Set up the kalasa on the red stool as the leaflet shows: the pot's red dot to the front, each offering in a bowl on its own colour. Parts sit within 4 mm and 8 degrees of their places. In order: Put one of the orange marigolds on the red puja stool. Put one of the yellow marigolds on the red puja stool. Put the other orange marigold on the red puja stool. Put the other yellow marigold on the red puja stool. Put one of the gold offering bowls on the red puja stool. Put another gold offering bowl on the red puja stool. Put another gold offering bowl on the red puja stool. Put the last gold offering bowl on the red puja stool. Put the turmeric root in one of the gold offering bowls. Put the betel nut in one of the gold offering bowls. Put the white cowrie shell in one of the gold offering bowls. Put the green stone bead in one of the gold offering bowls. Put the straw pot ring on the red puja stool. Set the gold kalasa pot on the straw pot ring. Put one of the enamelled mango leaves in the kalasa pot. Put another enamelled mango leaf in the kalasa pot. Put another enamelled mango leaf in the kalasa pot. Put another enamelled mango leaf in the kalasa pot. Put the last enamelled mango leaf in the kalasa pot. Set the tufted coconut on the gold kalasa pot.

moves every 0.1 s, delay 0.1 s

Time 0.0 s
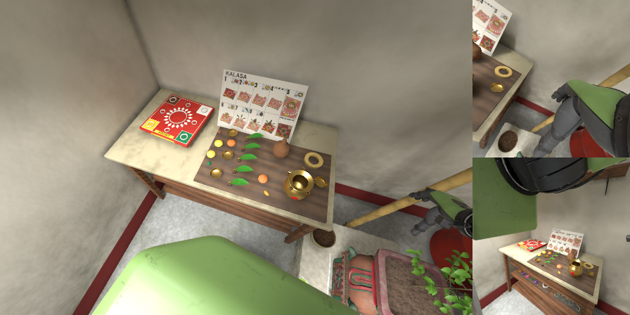C558 R630635287500600500545500589096t515488623i521606624m504606625r487607622e620525226 E527558

hold
E492499
E472495
E442490
E410485
E382480
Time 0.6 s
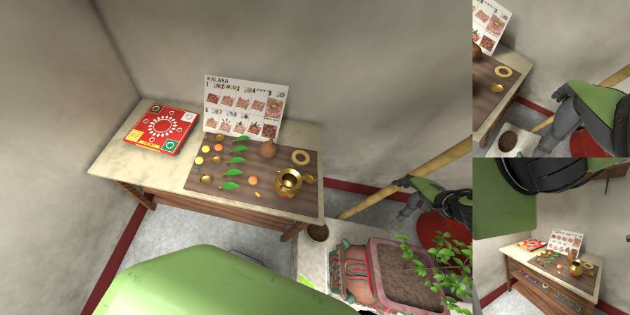C557 R620636305500600500531500595096t515488623i521606624m504606625r487607622e620526244 E518557

E361477
E350475
E349474
E358476
E377479
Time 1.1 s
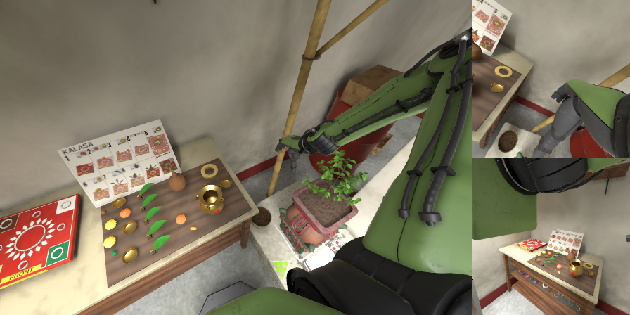C549 R536638367500600500457500590096t515488623i521606624m504606625r487607622e578528322 E475549

E404484
E438489
hold
hold
hold
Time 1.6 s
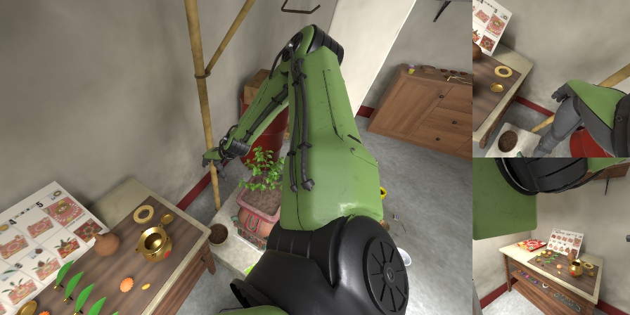C545 R477640369500600500424500565096t515488623i521606624m504606625r487607622e534530345 E450545

hold
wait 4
Ri501500500r500489501
Ri502500500m501500500r500458494
Rm502500500r502436467
Rm502500500r503449447
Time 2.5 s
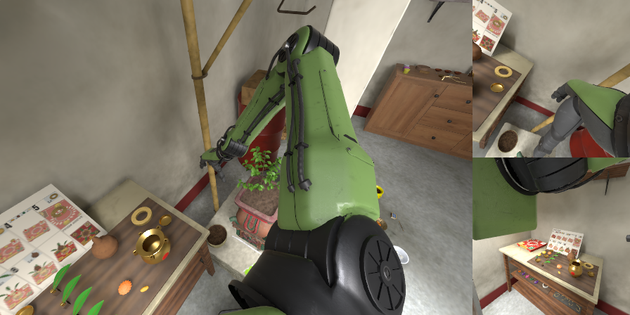C545 R476640369500600500423500564096t515488623i522605624m504606625r487578620e533530346 E450545

Ri501500500r502477457
Rr501496479
Rr500499493
Rt500501500i500499500m500499500r500500495
R503501499501501500500t500509501i500488501m500491500r500501496
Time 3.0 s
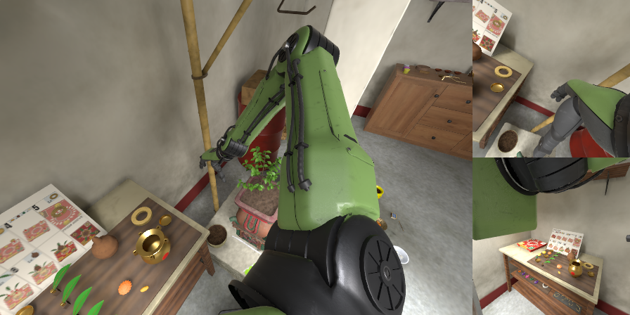C545 R476640369500600500423500564096t515488623i524605624m506606625r490539569e533530346 E450545

R507503497502503501500t500511501i500485501m500488500
R515507494503508502500t500515501i500487500m500488500
R526511491506513502500t500512500i500488500m500488500
R535512487508516501500t500512500i500495500m500488500
R541511484508519500500t500506500i500494500m500494500
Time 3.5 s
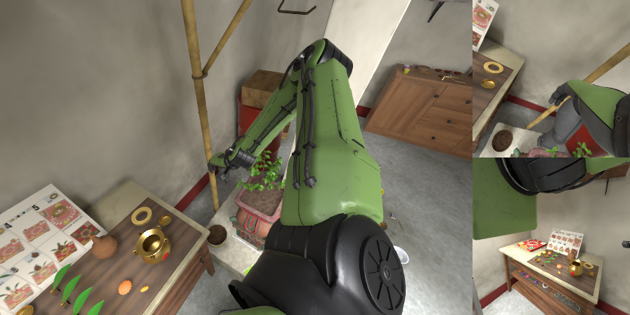C545 R484643366498600507434493575068t515505624i524586625m506590625r490540566e541535346 E450545

R545509482508521498500t500505500m500495500
R548506480508522496500t500504500m500499500
R551503478508523494500t501512499i500494500m500494499r500500497
R554501477507524492500t500503500i500497500m500498500r500500499
R553499477506523491500t500497500i500501500r500500501e535530476
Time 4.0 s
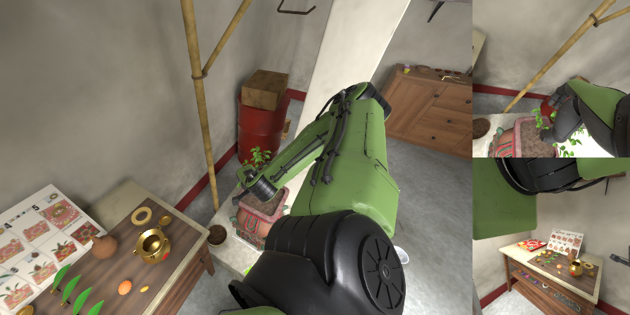C545 R511647356510597521469483594049t515517624i524580625m506581625r490540565e565552338 E450545

R550498478505521491500r500500502
R540498482504517492500
R526498488502511494500t500499500
R513499494501506496500
R505499498
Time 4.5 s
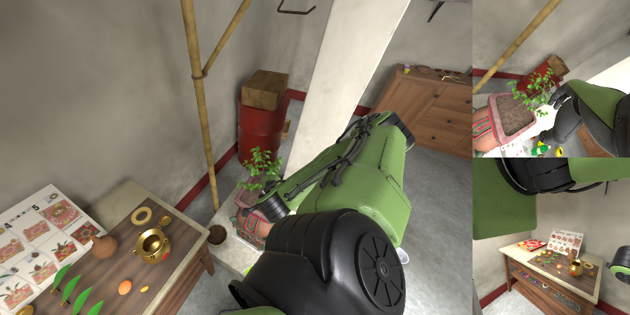C545 R532645347529593521496479598055t515512624i524582625m506582625r490540566e578563329 E450545

hold
R500500501500500500500
hold
R500500500
B500500502
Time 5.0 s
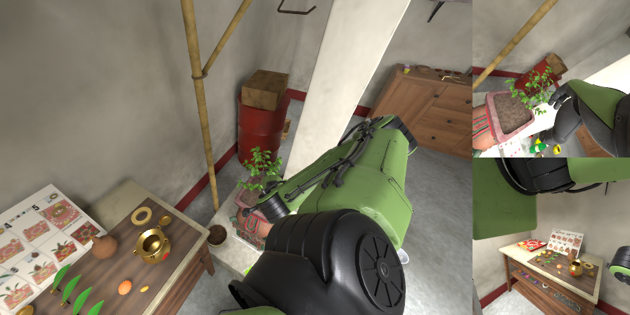C545 R533645347530593521497478598055t515512624i524582625m506582625r490540566e579564327 E450545

B500500507
B500500514
B500500521
B500500528
B500500534
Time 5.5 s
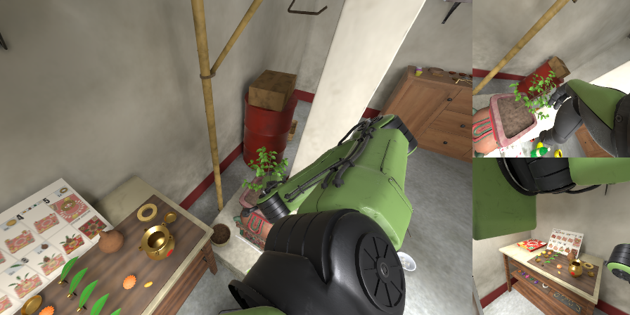C545 R533645347530593521497479598055t515512624i524582625m506582625r490540566e580564327 E450545

R499499500 B500500540
B500500546
B500500551
R499500500 B500500556
B500500561
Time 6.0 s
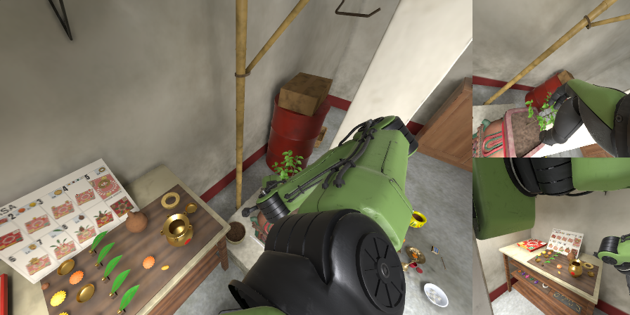C545 R532645347530593521497479598055t515512624i524582625m506582625r490540566e581565325 E450545

B500500566
B500500570
B500500573
B500500576
B500500579
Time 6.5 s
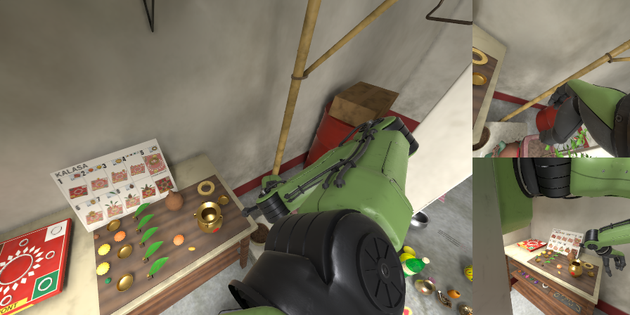C545 R532645347530593521497479598055t515512624i524582625m506582625r490540566e582565325 E450545

B500500581
B500500582
B500500583
B500500584
R499499500 B500500584
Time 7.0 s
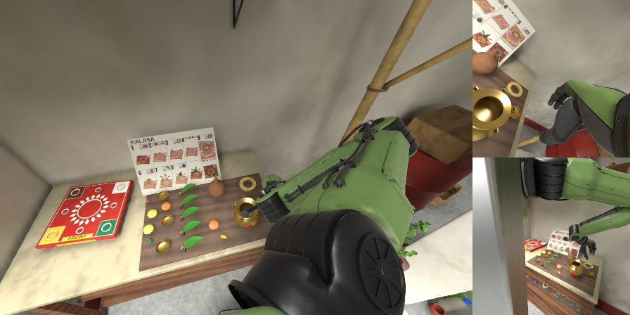C545 R532645347530593521497479598055t515512624i524582625m506582625r490540566e583565324 E450545

B500500582
B500500580
B500500579
B500500576
B500500574
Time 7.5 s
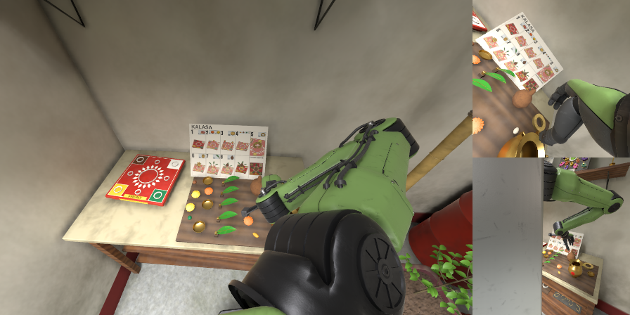C545 R532645347530593521497479598055t515512624i524582625m506582625r490540566e583566324 E450545

B500500570
B500500566
B500500561
R501500499 B500500556
B500500551
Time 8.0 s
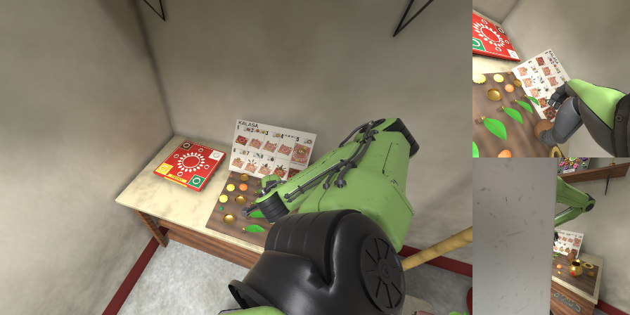C545 R532645347530593521497479598055t515512624i524582625m506582625r490540566e582566325 E450545

B500500546
B500500539
B500500533
B500500527
B500500521
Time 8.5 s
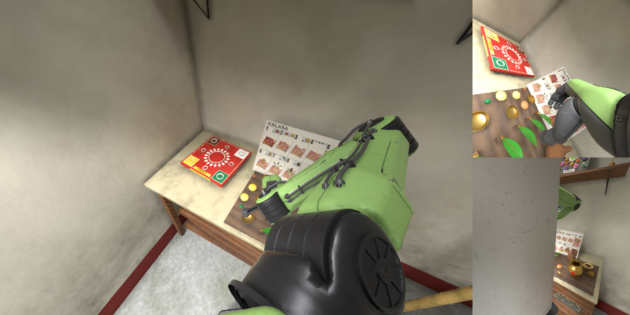C545 R532645347530593521497479598055t515512624i524582625m506582625r490540566e580565326 E450545

B500500514
R501500500 B500500506
B503500501
B510500500
B519500500
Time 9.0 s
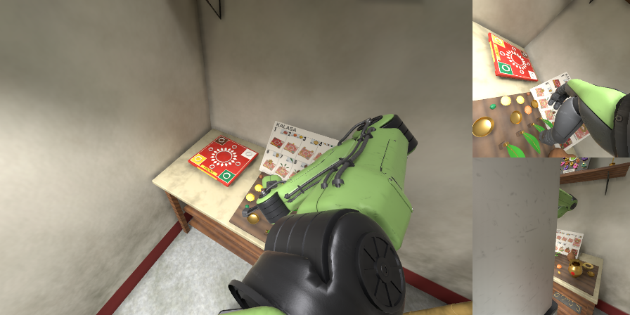C545 R532645347530593522497478598055t515512624i524582625m506582625r490540566e579564328 E450545

B528500500
B537500500
B545500500
B551500500
B557500500
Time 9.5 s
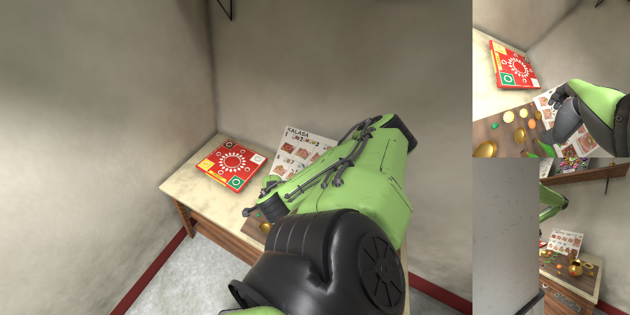C545 R532645347530593522497478598055t515512624i524582625m506582625r490540566e581564326 E450545

B562500500
B565500500
B568500500
B569500500
B568500500
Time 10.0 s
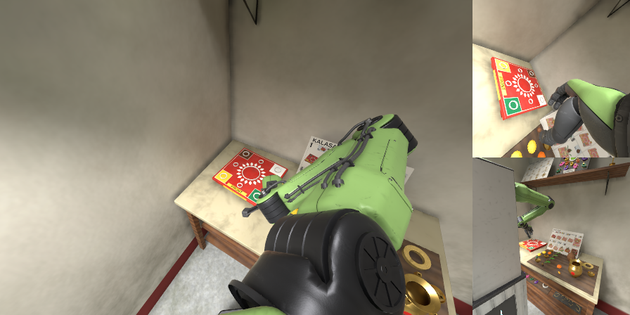C545 R533645347530593521497478598055t515512624i524582625m506582625r490540566e582564325 E450545

B565500500
B562500500
B557500500
B552500500
B544500500
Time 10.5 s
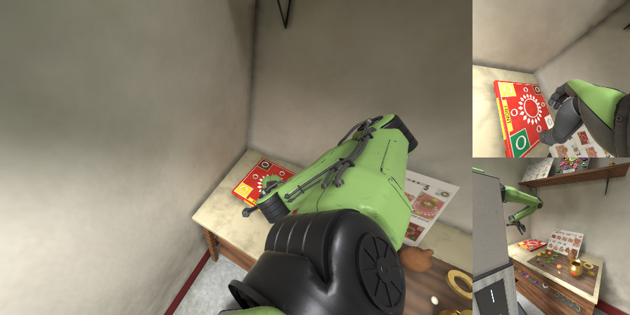C545 R533645347530593521497479598055t515512624i524582625m506582625r490540566e581564325 E450545

B536500500
B528500500
B519500500
B510500500
B503500498
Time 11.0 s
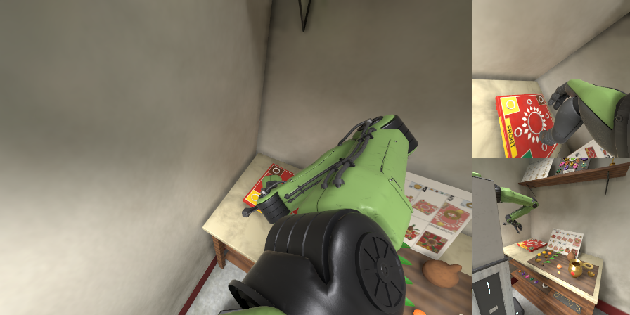C545 R533645346530593521497479598055t515512624i524582625m506582625r490540566e580564327 E450545

B499500490
B499500479
R501500499 B500500468
B500500459
B500500450
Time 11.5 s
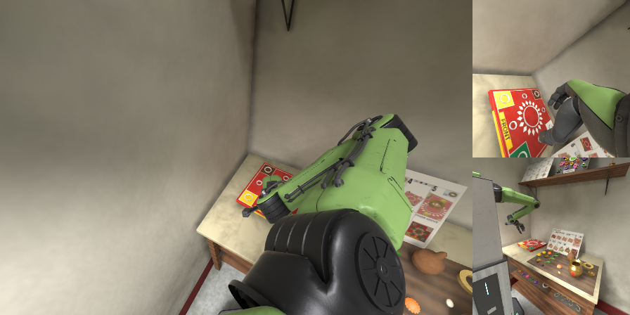C545 R533645347530593521497478598055t515512624i524582625m506582625r490540566e577564329 E450545

B500500442
B500500436
R501500499 B500500430
B500500426
B500500423
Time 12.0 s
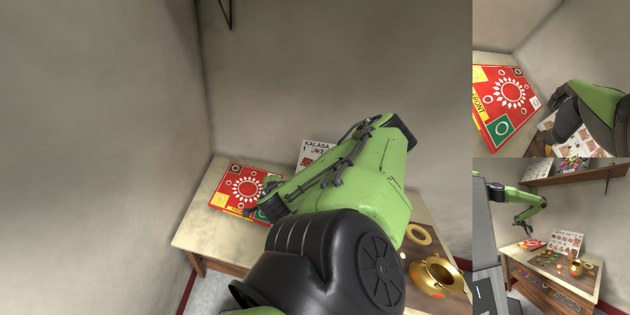C545 R533645346530593521497479598055t515512624i524582625m506582625r490540566e575564330 E450545

B500500421
R501499500500501500500 B500500421
B500500423
R500499499500500500500 B500500426
B500500430
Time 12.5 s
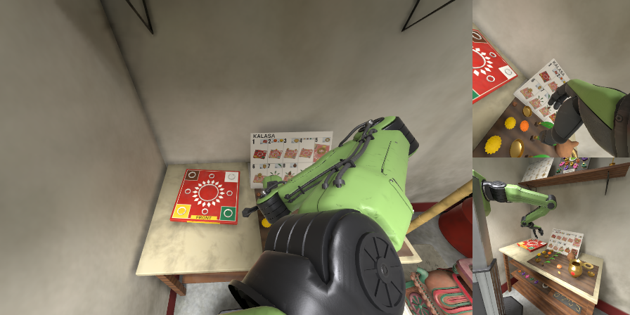C545 R533645346530593521498478598055t515512624i524582625m506582625r490540566e576565329 E450545

R499500500 B500500434
B500500441
B500500449
R499499500 B500500458
B500500468
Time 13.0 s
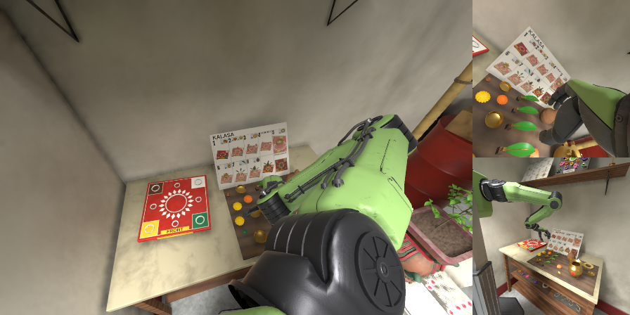C545 R533645346530593521498479598055t515512624i524582625m506582625r490540566e577564329 E450545

B500500478
B500500488
R499500501
hold
hold
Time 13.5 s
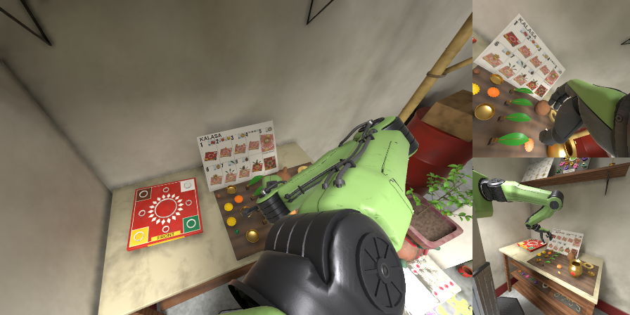C545 R533645347530593521498479598055t515512624i524582625m506582625r490540566e579565327 E450545

hold
R505506502499501500500
R511515505498503500500
R520527510497505501500
R529537514496506501500
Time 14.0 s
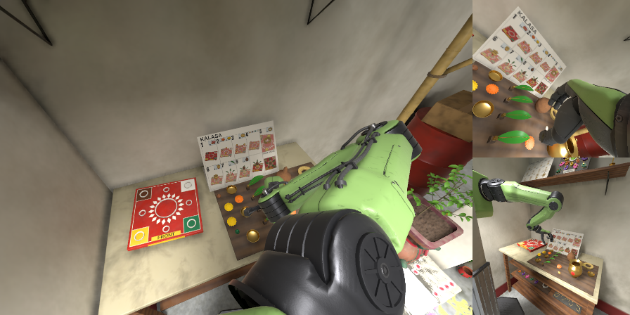C545 R536650348530593518501480598055t515512624i524582625m506582625r490540566e581566325 E450545

R536544516495507503500
R540547516494507505500
R542548516494507508500
R539546515495508511500
R530541514497508515500
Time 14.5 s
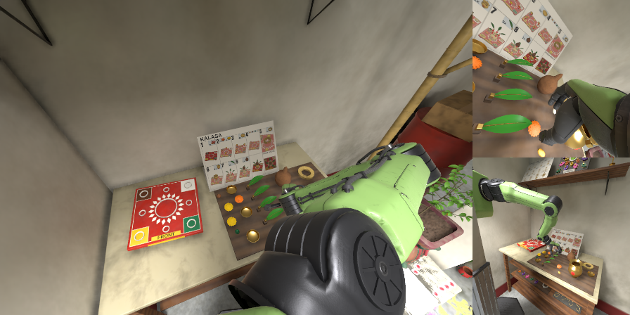C545 R557675357523597505515492598055t515512624i524582625m506582625r490540566e588573315 E450545

R520536513498508517500
R511525509499506513500
R504515505500504509500
R500506503
hold
